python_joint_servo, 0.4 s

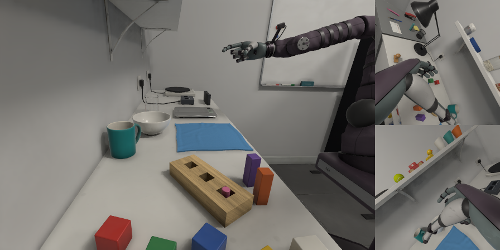R joints -4 -24 -12 130 -20 -11 72, 540 -352 319, 78 59 -22, 62 -78 9, 59, tips 15 -10 140, 15 95 141, 6 35 80, -9 32 70, -22 32 63. L joints 55 -47 43 116 40 32 69, 494 219 385, 81 -54 -21, -44 -81 38, 114, tips 15 24 137, 21 -109 141, 4 -109 141, -13 -110 136, -28 -111 118. Torso joints 400. Camera 786 428 298, -8 -93 -35, -100 7 3
right.servo_j([-0.073, -0.416, -0.205, 2.274, -0.341, -0.188, 1.254])
right.gripper.move(0.059)
right.move_thumb(0.015, -0.010, 0.140)
right.move_index(0.015, 0.095, 0.141)
right.move_middle(0.006, 0.035, 0.080)
right.move_ring(-0.009, 0.032, 0.070)
right.move_little(-0.022, 0.032, 0.063)
left.servo_j([0.963, -0.824, 0.744, 2.032, 0.702, 0.557, 1.211])
left.gripper.move(0.114)
left.move_thumb(0.015, 0.024, 0.137)
left.move_index(0.021, -0.109, 0.141)
left.move_middle(0.004, -0.109, 0.141)
left.move_ring(-0.013, -0.110, 0.136)
left.move_little(-0.028, -0.111, 0.118)
torso.move(0.400)

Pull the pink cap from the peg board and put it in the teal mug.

right.servo_j([-0.534, -0.297, -0.514, 2.242, -0.642, -0.156, 1.312])
right.gripper.move(0.042)
right.move_thumb(0.015, 0.000, 0.138)
right.move_index(0.015, 0.077, 0.128)
right.move_ring(-0.009, 0.032, 0.071)
left.servo_j([0.961, -0.825, 0.741, 2.033, 0.702, 0.557, 1.210])
